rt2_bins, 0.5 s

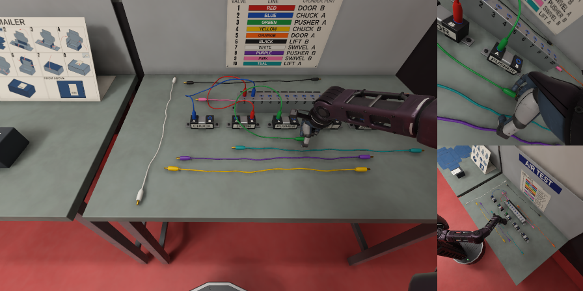R 575 -276 26, -24 7 -97, 93 -25 -25, 37, tips 13 5 95, 13 73 96, 6 37 62, -8 34 55, -18 32 50. Base. Head 0 50. Camera 128 -3 534, 64 0 -77, 0 -100 0

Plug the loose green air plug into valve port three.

0 133 133 131 79 123 144 199 129 137 125 129 119 127 128 128 128 128 128 128 128 128 128 128 128 128 128 128
